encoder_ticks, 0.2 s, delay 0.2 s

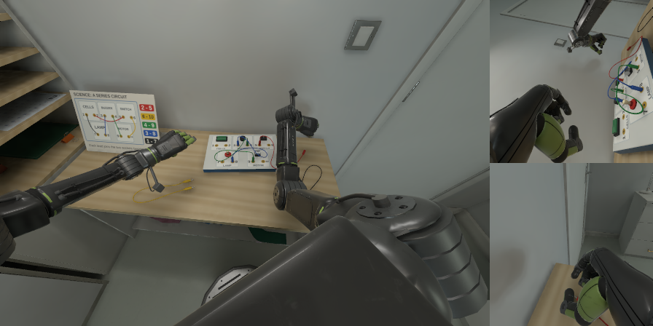R joints 35 9 29 79 -54 -82 102, 501 -597 148, 45 -41 -79, -63 -77 5, 9, tips 18 30 107, 18 64 108, 6 43 75, -10 40 67, -21 39 60. L joints 82 18 -114 65 45 31 4, 615 -80 190, 60 -58 -55, 25 79 -57, 10, tips 18 -29 106, 18 -65 107, 7 -43 74, -10 -40 67, -21 -39 60. Torso joints 437. Base. Head -29 50. Camera 91 -39 641, 56 -31 -77, -49 -87 0
2449,2153,2378,2947,1438,1115,3205,9,18,30,107,18,64,108,6,43,75,-10,40,67,-21,39,60,2978,2253,752,2790,2555,2397,2099,10,18,-29,106,18,-65,107,7,-43,74,-10,-40,67,-21,-39,60,437,0,0,2048,1714,2618

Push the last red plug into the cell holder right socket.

2507,2090,2468,2868,1294,1043,3334,10,18,29,106,18,64,107,6,43,75,-10,40,67,-21,39,60,2978,2253,752,2791,2556,2396,2099,10,18,-29,106,18,-65,108,7,-43,74,-10,-40,67,-21,-39,60,436,0,0,2048,1715,2617
